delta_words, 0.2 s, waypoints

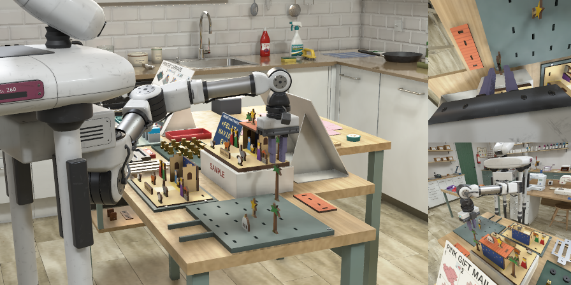R 173 495 1742, 0 100 0, -93 0 -38, 20. Base. Camera 1483, 0 25 97, 100 1 0

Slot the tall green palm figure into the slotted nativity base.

R down 21 B500500500
